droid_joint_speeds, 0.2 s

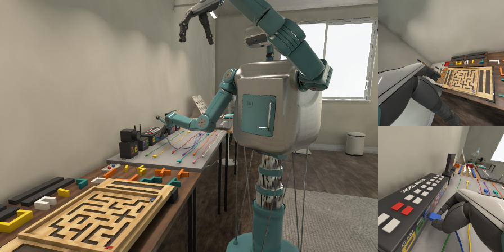R joints 30 12 74 80 -46 -55 80, 250 -756 48, 34 -42 -84, -76 -65 2, 5, tips 17 33 124, 15 61 125, 7 46 62. L joints 116 11 -55 62 60 -109 42, 559 99 574, 0 0 -100, -100 0 0, 96, tips 15 12 123, 21 -106 124, 4 -106 125. Torso joints 354. Base. Camera 1067 794 436, -55 -81 -18, -83 56 0

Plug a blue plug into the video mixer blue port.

[-0.02, -0.07, 0.01, 0.12, 0.03, -0.03, -0.05, 1.00, 0.000, 0.000, 0.000, 0.000, 0.000, 0.000, 0.000, 0.000, 0.000, 0.00, 0.01, 0.00, 0.01, 0.00, 0.00, 0.00, 0.00, 0.000, 0.000, 0.000, 0.000, 0.000, 0.000, 0.000, 0.000, 0.000, 0.000, 0.000, 0.000, 0.00]
